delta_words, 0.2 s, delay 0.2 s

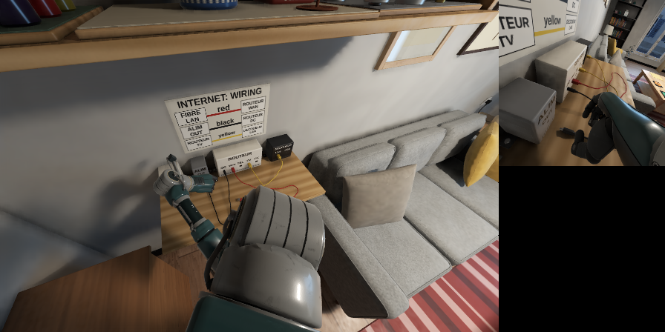R -197 628 448, -10 93 35, 95 -2 32, 13, tips 17 27 106, 17 67 108, 6 43 74, -10 40 66, -21 40 59. Base. Head -75 48. Camera 690, 0 74 67, 100 0 0

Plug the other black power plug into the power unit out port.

R left 5 down 28 near 1 tipleft 1 open 1t500500500i499500500m500500500r500500499l500499501 B500500500
